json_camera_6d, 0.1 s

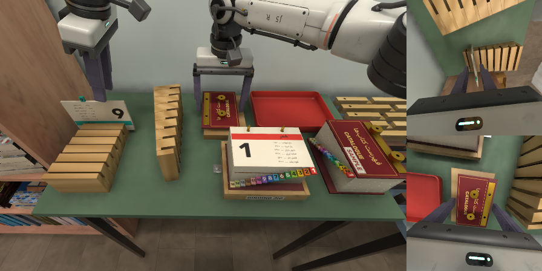R 49 -87 568, 0 64 77, -100 -3 2, 114. L -230 -105 442, -26 61 75, -1 77 -64, 34. Base. Head 0 50. Camera 422, 0 -64 -77
{"right": {"position": [0.049, -0.087, 0.568], "rotation": [-0.034, 0.764, -0.644, -0.999, -0.028, 0.020], "gripper": 0.114}, "left": {"position": [-0.230, -0.105, 0.442], "rotation": [0.966, 0.171, 0.192, -0.010, 0.771, -0.637], "gripper": 0.034}, "base": [0.000, 0.000, 0.000], "head": [0.001, 0.871]}

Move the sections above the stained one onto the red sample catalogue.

{"right": {"position": [0.049, -0.089, 0.566], "rotation": [-0.035, 0.765, -0.643, -0.999, -0.028, 0.021], "gripper": 0.120}, "left": {"position": [-0.230, -0.105, 0.442], "rotation": [0.966, 0.172, 0.192, -0.010, 0.771, -0.637], "gripper": 0.034}, "base": [0.000, 0.000, 0.000], "head": [0.000, 0.871]}
